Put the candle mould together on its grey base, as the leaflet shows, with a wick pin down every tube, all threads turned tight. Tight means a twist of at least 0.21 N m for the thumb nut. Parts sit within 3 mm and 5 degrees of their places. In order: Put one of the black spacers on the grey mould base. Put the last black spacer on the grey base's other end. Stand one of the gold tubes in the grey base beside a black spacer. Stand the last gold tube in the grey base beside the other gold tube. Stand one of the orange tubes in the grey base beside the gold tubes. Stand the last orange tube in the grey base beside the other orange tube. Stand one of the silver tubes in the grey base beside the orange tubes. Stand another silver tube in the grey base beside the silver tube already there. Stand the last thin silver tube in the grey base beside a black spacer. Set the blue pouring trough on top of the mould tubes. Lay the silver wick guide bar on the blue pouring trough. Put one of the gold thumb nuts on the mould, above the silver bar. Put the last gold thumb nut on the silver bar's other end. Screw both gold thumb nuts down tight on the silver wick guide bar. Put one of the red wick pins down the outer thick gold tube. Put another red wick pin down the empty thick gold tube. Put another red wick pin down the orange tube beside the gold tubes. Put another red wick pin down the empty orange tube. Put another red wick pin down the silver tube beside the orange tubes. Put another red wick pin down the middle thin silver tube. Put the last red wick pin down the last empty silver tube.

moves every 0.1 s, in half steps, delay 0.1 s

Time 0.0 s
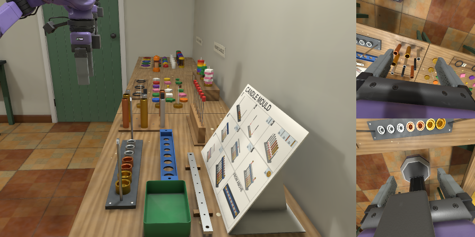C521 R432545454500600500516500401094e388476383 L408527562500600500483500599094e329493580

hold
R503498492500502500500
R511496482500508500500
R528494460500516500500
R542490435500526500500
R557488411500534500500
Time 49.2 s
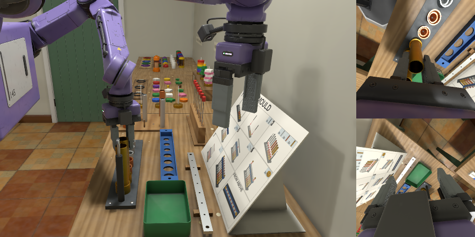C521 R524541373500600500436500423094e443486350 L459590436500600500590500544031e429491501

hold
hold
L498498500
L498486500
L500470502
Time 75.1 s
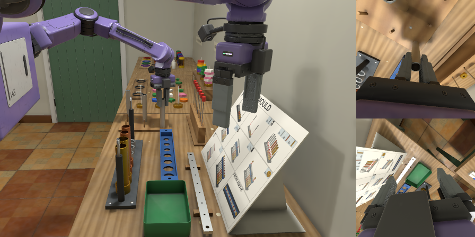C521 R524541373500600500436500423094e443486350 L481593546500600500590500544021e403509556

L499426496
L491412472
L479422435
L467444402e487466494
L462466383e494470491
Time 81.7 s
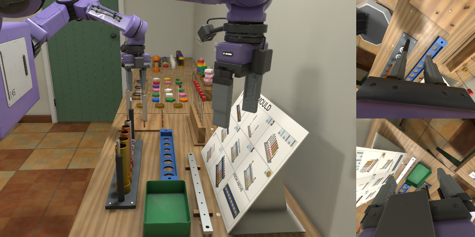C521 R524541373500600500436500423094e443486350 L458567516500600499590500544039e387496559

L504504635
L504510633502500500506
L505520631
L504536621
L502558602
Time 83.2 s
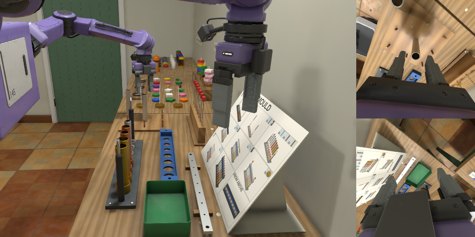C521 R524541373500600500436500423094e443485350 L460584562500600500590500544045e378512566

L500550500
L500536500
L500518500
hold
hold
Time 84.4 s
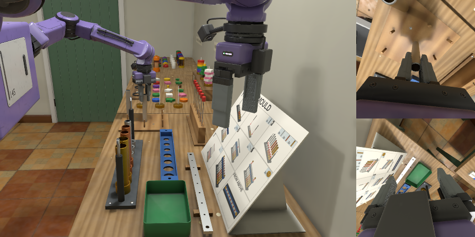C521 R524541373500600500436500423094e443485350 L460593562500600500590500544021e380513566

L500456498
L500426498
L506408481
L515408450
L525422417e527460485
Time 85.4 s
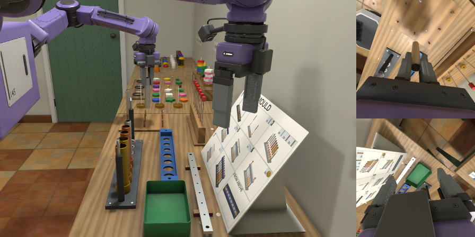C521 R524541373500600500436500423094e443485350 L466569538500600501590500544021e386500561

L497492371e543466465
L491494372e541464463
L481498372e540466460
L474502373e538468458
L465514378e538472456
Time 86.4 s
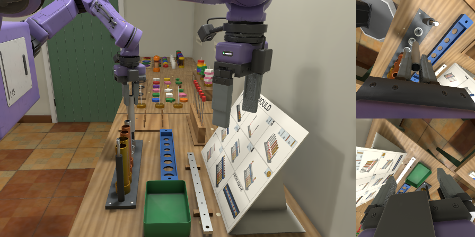C521 R524541373500600500436500423094e443485350 L457574484500600501590500544021e406487542

L499538496
L500518500
hold
hold
hold
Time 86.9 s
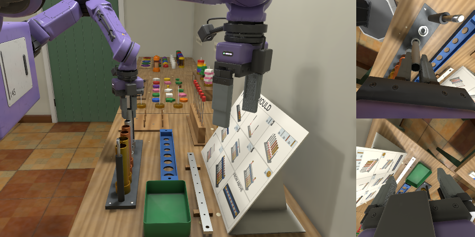C521 R524541373500600500436500423094e443485350 L456583482500600500590500544021e410490541

hold
L500502502
L500504502
L498508502
L498510502
L500512502
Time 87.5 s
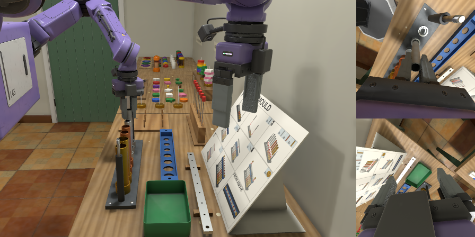C521 R524541373500600500436500423094e443485350 L456584482500600500590500544021e410490541

L500512502
L500512500
L500512500
L500512500
L500512500
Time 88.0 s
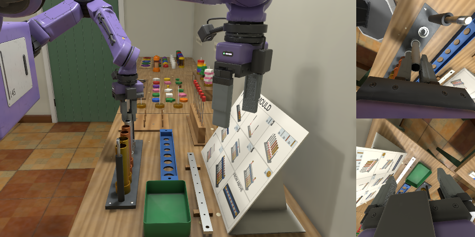C521 R524541373500600500436500423094e443485350 L456587482500600500590500544021e411491541

L500512500
L500512500
L500510500
L500508500
L500506500
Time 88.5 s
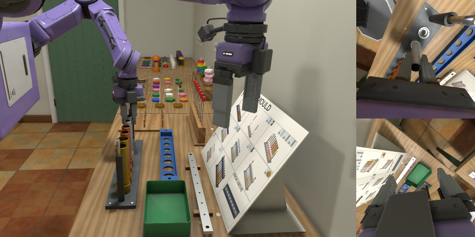C521 R524541373500600500436500423094e443485350 L456590482500600500590500544021e413492540

hold
hold
L500500500
hold
hold
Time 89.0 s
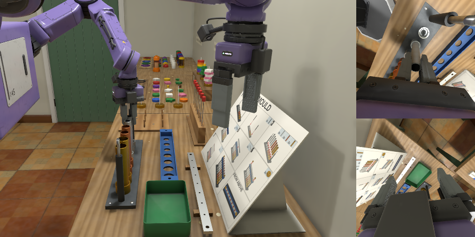C521 R524541373500600500436500423094e443485350 L456590482500600500590500544021e413492540

hold
hold
hold
L500500500500500500515
hold
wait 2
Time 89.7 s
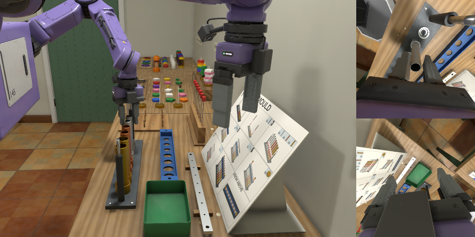C521 R524541373500600500436500423094e443485350 L456590482500600500590500544036e413492540

L498494500
L500482500
L499458504
L498428510500502500500
L493412529500508500500e446476529
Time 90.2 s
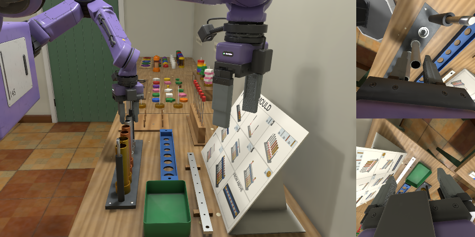C521 R524541373500600500436500423094e443485350 L456586482500600500590500544036e411491540

L488410557500514500500e428488548
L484424587500520500503e417508564
L480442608500524502500e410526569
L478464620502526502500e410542569
L477480624502528502500e411556565
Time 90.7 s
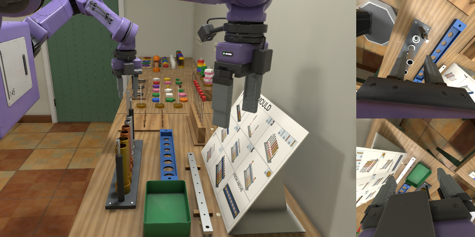C521 R524541373500600500436500423094e443485350 L453568496501600499594500533039e394489552

L477490626502530500500
L477496626502530500500
L477500628502530500503
L477502628502530502500
L475504628502528502500
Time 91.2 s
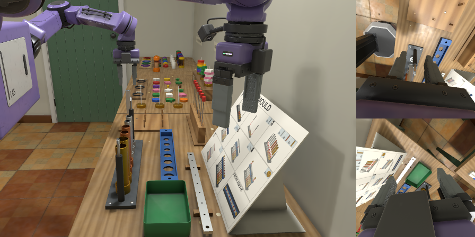C521 R524541373500600500436500423094e443485350 L448565525501600499599499511042e374505565

L477506628502528500500
L477508628504528501500
L477512628504530501500
L477522626502530502504
L477532624502528502500
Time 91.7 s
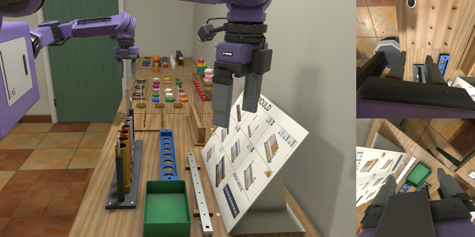C521 R524541373500600500436500423094e443485350 L443566554501600499599499488042e361523569

L478548610502524500500e478538498
L482564588502520500500
L487568559
L495558530504506501500
L498538510
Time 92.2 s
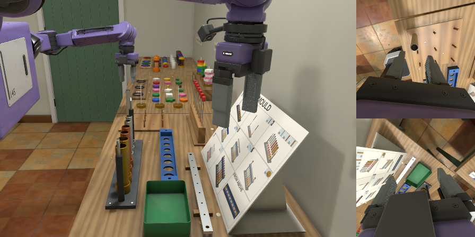C521 R524541373500600500436500423094e443485350 L439577577500600499595499470046e356532568

hold
L498506500500500500500
hold
hold
hold
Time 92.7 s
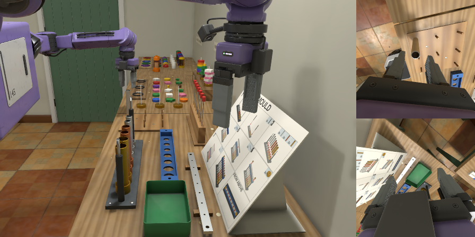C521 R524541373500600500436500423094e443485350 L439582578500600500595500469046e356533568

L500510500
L500522500
L500540502
L500552502500500500486
L500550502
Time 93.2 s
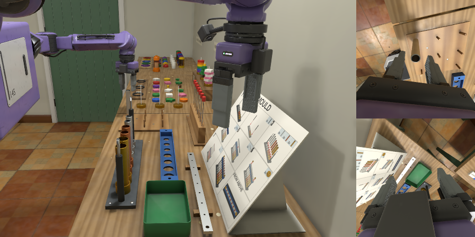C521 R524541373500600500436500423094e443485350 L439587578500600500595500469046e356533568

L500538500
L500520500
hold
hold
hold
L500500500500500500478
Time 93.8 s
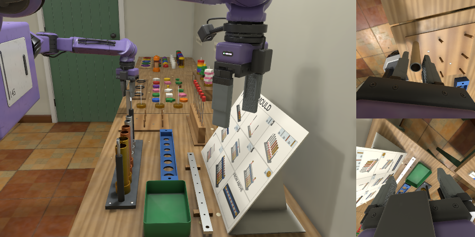C521 R524541373500600500436500423094e443485350 L439593578500600500595500469032e356533568

hold
hold
hold
L498492500
L500482500
L500458498
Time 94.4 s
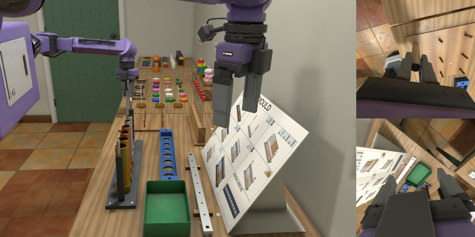C521 R524541373500600500436500423094e443485350 L439593578500600500595500469021e356533568

L500430498
L493410484
L481406460
L469414433
L463426412
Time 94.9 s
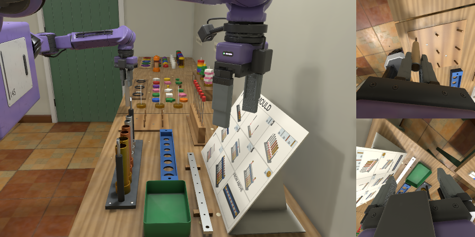C521 R524541373500600500436500423094e443485350 L438578575500600500595500469021e355534567

L464440398
L467450390
L474458384
L483462381
L496464379
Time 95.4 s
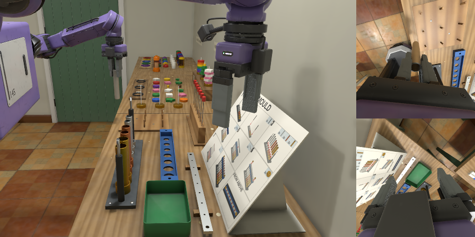C521 R524541373500600500436500423094e443485350 L430563553501600501595500469021e352535567

L506464379
L518466379
L530468381
L542468384
L553468390
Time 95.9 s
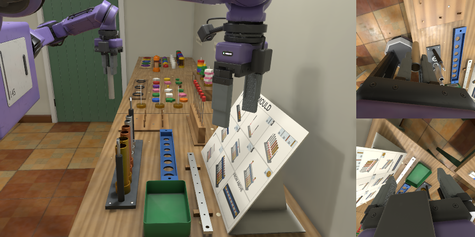C521 R524541373500600500436500423094e443485350 L432555526500600501595501469021e363520568

L564476394
L573488400
L573516410
L569550423498500498500
L555584443
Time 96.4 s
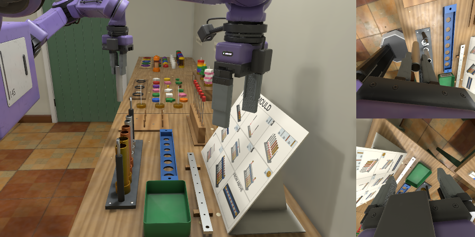C521 R524541373500600500436500423094e443485350 L446551502499600501595501469021e386498560

L539608462
L524614480e550538491
L512612490e537544499
L505592495e526540503
L500566498
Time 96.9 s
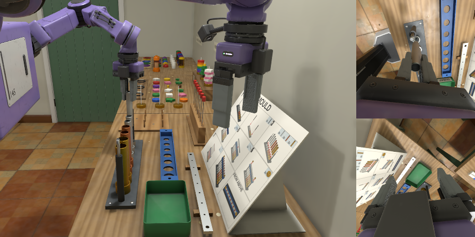C521 R524541373500600500436500423094e443485350 L455574494499600500595501469021e401501555

L500538498
L498518500
hold
hold
L500500500
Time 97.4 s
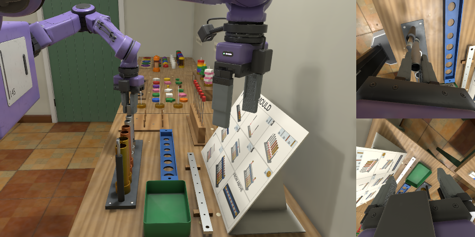C521 R524541373500600500436500423094e443485350 L455583493500600500595500469021e403505555

hold
L500502500
L500504500
L500508502
L500510502
L500512502
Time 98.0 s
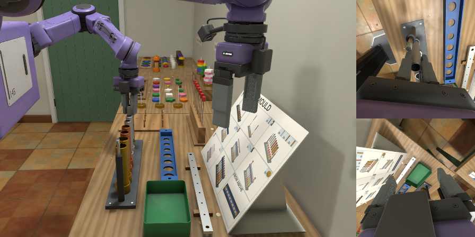C521 R524541373500600500436500423094e443485350 L455584493500600500595500469021e403505555

L500512500
L500512500
L500512500
L500512500
L500512500
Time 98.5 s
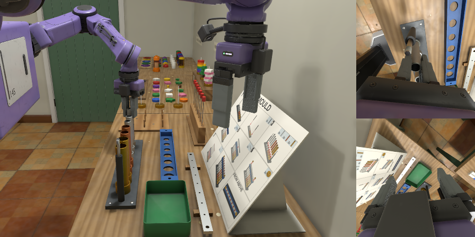C521 R524541373500600500436500423094e443485350 L455587493500600500595500469021e404507555

L500512500
L498512500
L498510500
L500508500
L500506500
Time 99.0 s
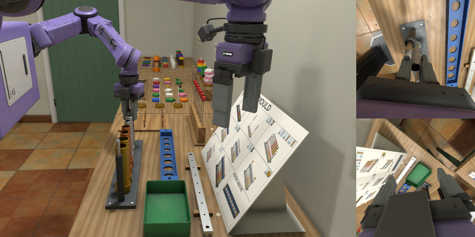C521 R524541373500600500436500423094e443485350 L455590493500600500595500469021e404508555

hold
hold
hold
L500500500
hold
hold
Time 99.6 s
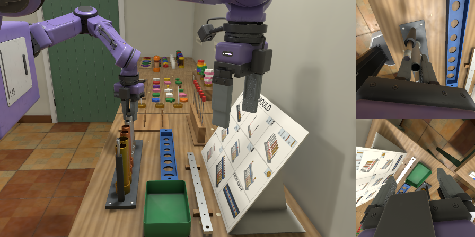C521 R524541373500600500436500423094e443485350 L455590493500600500595500469021e405508555

hold
hold
hold
L500500500500500500515
hold
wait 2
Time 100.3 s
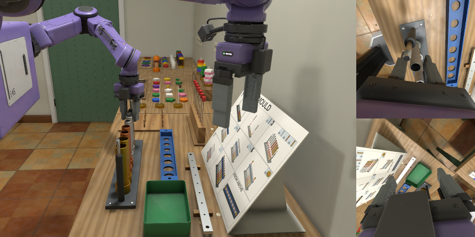C521 R524541373500600500436500423094e443485350 L455590493500600500595500469036e405507555

L500498502
L500488502
L502472500500500500503
L509446496500498500500
L522430490500492500512
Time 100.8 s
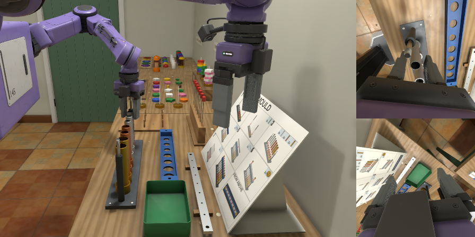C521 R524541373500600500436500423094e443485350 L455587494500600500595500469039e404507555

L555438479500482500500
L585464471500472500511e556478447
L606498464500468500500e577496435
L608528463500466500509e580514431
L600556465500468500500
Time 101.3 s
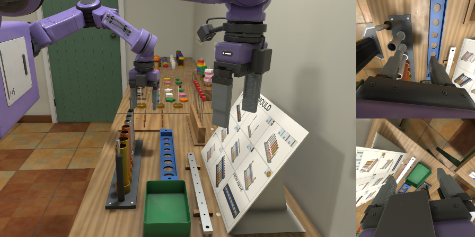C521 R524541373500600500436500423094e443485350 L471578488500600500599500487070e412500546

L587576471500472498504
L567596478500478498500
L548608484498484498500e546564460
L528610491498490498500e531564475
L515598497e521556484
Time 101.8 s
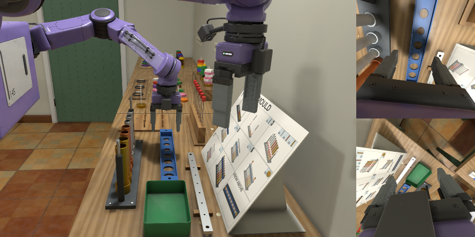C521 R524541373500600500436500423094e443485350 L488597482499600500600501506075e427510532

L504574499e514542488
L500550500
L498526500
hold
hold
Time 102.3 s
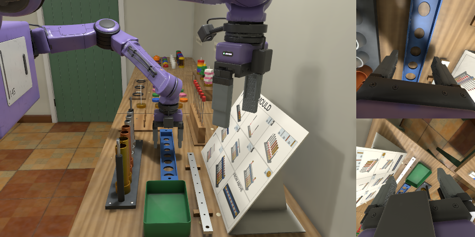C521 R524541373500600500436500423094e443485350 L489610482500600500600500507075e430519529

hold
hold
L500508500
L500518502
L500532502
L500542502500500500487
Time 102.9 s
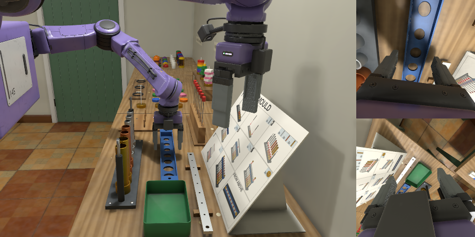C521 R524541373500600500436500423094e443485350 L489613482500600500600500507075e431520529

L500540500
L500530500
L498516500
L498506500
hold
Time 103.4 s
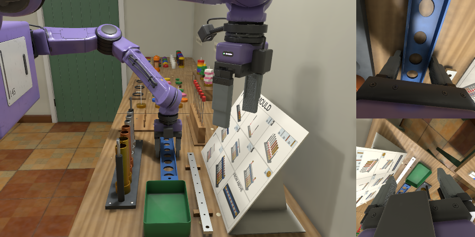C521 R524541373500600500436500423094e443485350 L489620482500600500600500507062e432523527

hold
L500500500500500500478
hold
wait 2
L500494500
L500482500
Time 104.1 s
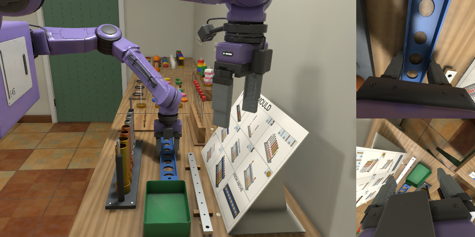C521 R524541373500600500436500423094e443485350 L489620482500600500600500507052e432523527

L500458500
L498428498e489466516
L497400495
L491382494
L486376489
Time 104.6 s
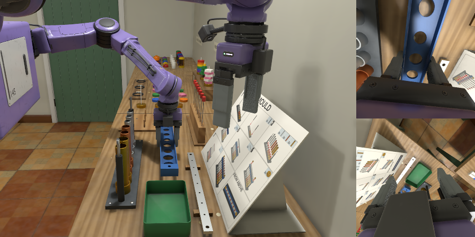C521 R524541373500600500436500423094e443485350 L489606481500600500600500507052e430518529

L479376484e475434514
L468380476e474438511
L457386468
L442398459
L428412446
